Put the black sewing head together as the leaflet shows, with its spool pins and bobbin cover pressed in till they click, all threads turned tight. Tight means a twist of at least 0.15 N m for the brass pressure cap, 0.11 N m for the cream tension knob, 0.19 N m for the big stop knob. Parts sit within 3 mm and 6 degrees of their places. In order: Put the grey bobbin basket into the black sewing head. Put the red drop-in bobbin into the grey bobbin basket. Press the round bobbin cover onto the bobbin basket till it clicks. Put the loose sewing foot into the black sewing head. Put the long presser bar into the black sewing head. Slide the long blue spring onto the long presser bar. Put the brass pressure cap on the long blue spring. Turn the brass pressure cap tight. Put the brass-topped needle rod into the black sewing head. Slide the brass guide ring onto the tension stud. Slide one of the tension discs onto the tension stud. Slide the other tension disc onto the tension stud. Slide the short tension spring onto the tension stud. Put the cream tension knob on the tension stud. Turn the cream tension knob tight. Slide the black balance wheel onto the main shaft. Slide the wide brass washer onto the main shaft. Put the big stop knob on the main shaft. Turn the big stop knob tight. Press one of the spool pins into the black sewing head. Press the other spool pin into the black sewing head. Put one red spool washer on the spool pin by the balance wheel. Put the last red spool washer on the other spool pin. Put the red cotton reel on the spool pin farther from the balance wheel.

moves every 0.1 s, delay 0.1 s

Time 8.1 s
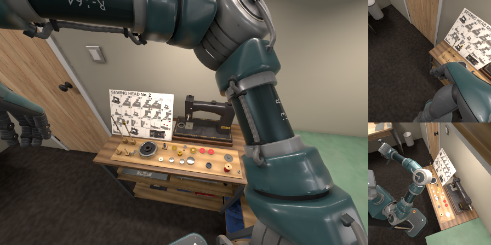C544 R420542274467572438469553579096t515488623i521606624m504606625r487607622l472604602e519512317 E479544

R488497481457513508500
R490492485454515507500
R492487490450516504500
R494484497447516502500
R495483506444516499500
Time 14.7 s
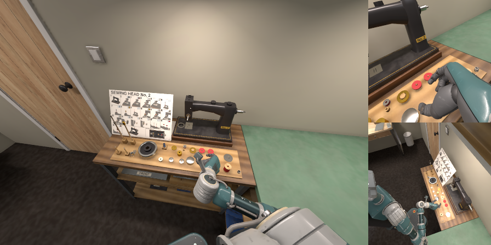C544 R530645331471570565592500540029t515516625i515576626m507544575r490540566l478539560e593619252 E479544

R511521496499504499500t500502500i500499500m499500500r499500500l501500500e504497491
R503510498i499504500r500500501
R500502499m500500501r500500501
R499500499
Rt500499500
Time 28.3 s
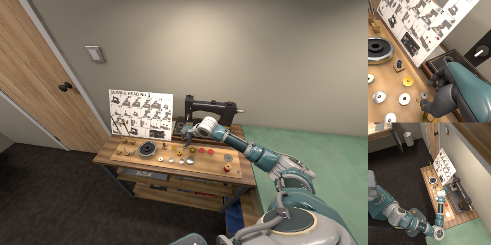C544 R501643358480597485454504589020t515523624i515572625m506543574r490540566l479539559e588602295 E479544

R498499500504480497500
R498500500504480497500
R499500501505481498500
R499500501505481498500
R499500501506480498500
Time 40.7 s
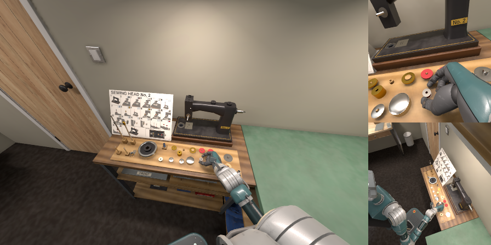C544 R526658339438571533548501588011t515529624i515567625m506543573r490540565l478539559e580626227 E479544

R499500500t500503500i500496500
Rt500503500i500496500
Rt499500500i500499500
Rt500504499i500496499m500500498r500500498l501501499
Rm500500497r500500497l501501498
Rt500505499i500495499m500500497r500500497l501500497
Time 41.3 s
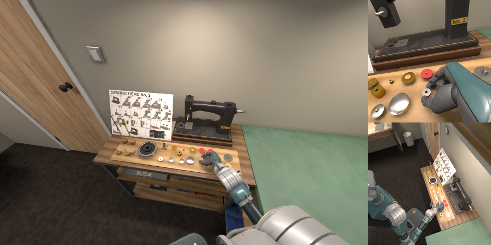C544 R526658339438571533548501588008t515531624i515564625m506544573r490540565l479539559e580626227 E479544

Rm500500497r500500497l500500498
Rm500500497l500500498
Rm500500497r500501498l500501498
R500496499
R499492500
R499482502499501500500
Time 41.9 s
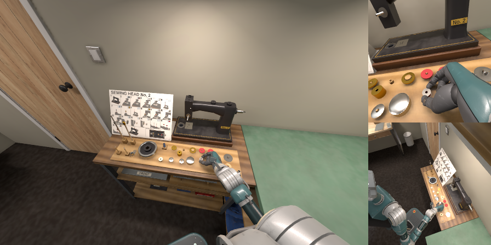C544 R526657339438571533548501588007t515531624i515563626m506544568r490541561l479540555e580626227 E479544

R498473505497503499500e504501514
R497462512495506498500e499506528
R495455519493509497500e491512544
R492452525491512497500e481516561
R490454528490514497500e473514573
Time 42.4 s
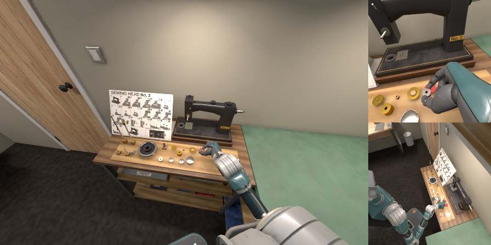C544 R525638347444576534559507580007t515532624i515563626m506544568r490541561l479540555e577630244 E479544

R486461528491516497500e464511573
R483471527494518497500e458506565
R479483525497520498500e456503551
R478492523499520498500
R476500521502520498500
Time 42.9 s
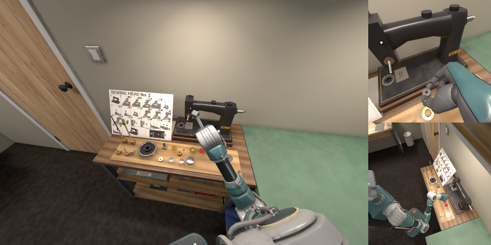C544 R517625361460581542582511557007t515532624i515563626m506544568r490541561l479540555e556633274 E479544

R475507519504519498500
R473513517505519498500
R473517516506519498500
R473520515507519498500e465498508
R473523515507518498500e466496508
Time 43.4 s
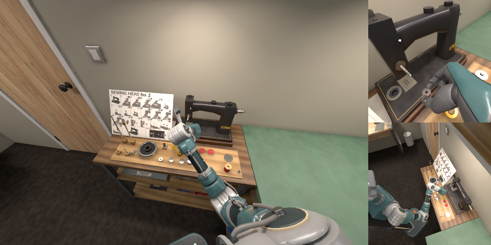C544 R505632371480578560596504527007t515532624i515563626m506544568r490541561l479540555e536633280 E479544

R474524517507518499500e465493510
R476523520507516499500
R481520526505513499500
R488517531504509499500
R496511532502505500500
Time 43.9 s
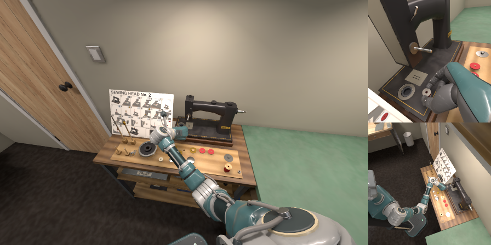C544 R495643384499571570600500501007t515532624i515563626m506544568r490541561l479540555e520627287 E479544

R501506527
R502502515
Rr500500499
hold
hold
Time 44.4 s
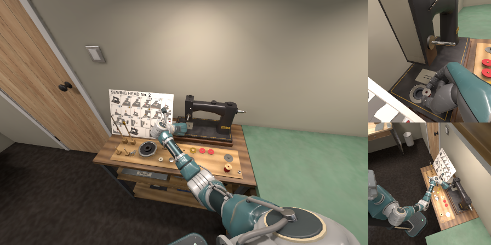C544 R495645391500571571600500500007t515532624i515563626m506544568r490541560l479540555e518624292 E479544

hold
hold
R500500506
R500500512501500500500
R500501515
R500503512
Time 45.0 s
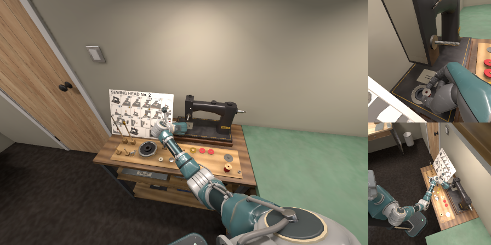C544 R495645395500570571600500500007t515532624i515563626m506544568r490541560l479540555e517622294 E479544

R500504507499500500500
R500504502t500503499i501497499
R500503500t500501500i500499500
R500501499t500499500i500501500
Rt500499500
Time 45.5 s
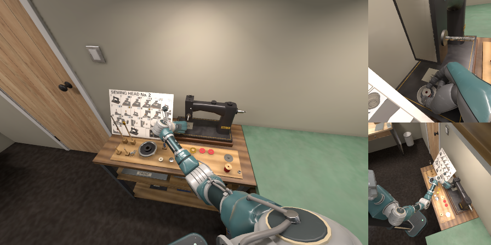C544 R496647398500571570600500500008t515531624i515564626m506544568r490541560l479540555e516621296 E479544

Rt500498500i500502500
Rt500497500i500503500
Rt500494500i500505500m500500501r500500501l500500501
Rt499494500m500499503r500500502l500499502
Rt499495500m500499504r500499503l500499504
